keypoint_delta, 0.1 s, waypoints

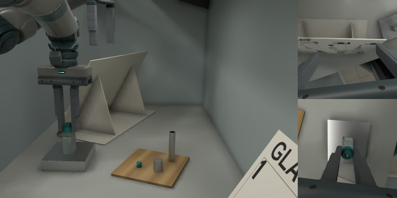R -215 266 753, 0 100 0, -99 0 11, 26. L -152 47 984, 0 100 0, -25 0 -97, 128. Camera 367, 0 24 97, 100 -1 0

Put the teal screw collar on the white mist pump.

R500501500469499493529499509 L500500500500500500500500500
